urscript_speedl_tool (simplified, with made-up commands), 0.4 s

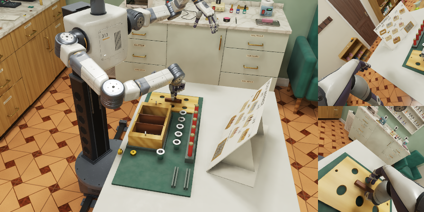R 91 893 1341, 0 100 0, 18 0 98, 27, tips 15 26 125, 24 68 126, 6 68 125, -10 40 67, -21 39 60. L 254 617 1590, 0 100 0, -78 0 62, 96, tips 15 12 123, 21 -106 124, 4 -106 125, -13 -107 122, -28 -104 102. Base. Camera 1810, 1 58 81, 100 -2 0

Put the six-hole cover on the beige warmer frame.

right: speedl(in_tool([0.000, 0.001, 0.030, 0.00, 0.00, 0.00]), a=5)
right: rq_move(182)
right: set_thumb([0.000, 0.000, 0.000])
right: set_index([0.000, 0.000, 0.000])
right: set_middle([0.000, 0.000, 0.000])
right: set_ring([0.000, 0.000, 0.000])
right: set_little([0.000, 0.000, 0.000])
left: speedl(in_tool([0.000, 0.000, 0.000, 0.00, 0.00, 0.00]), a=5)
left: rq_move(0)
left: set_thumb([0.000, 0.000, 0.000])
left: set_index([0.000, 0.000, 0.000])
left: set_middle([0.000, 0.000, 0.000])
left: set_ring([0.000, 0.000, 0.000])
left: set_little([0.000, 0.000, 0.000])
set_base([0.000, 0.000, 0.000])
